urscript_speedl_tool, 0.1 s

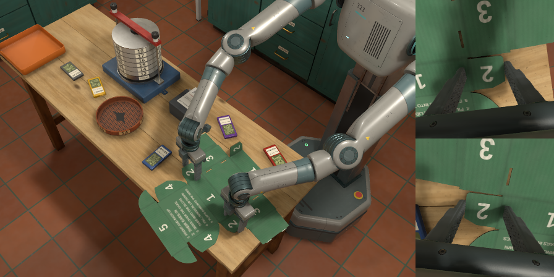R -32 1400 880, 1 100 -1, 60 -2 -80, 70. L 128 1399 665, -1 100 2, 59 2 -81, 71. Base. Camera 1420, 2 80 59, 100 -2 0

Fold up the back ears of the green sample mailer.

speedl(in_tool([0.003, 0.033, -0.010, 0.00, 0.00, 0.00]), a=5) # right
rq_move(116) # right
speedl(in_tool([0.002, -0.033, -0.014, 0.03, 0.04, 0.03]), a=5) # left
rq_move(115) # left
set_base([0.000, 0.000, 0.00])
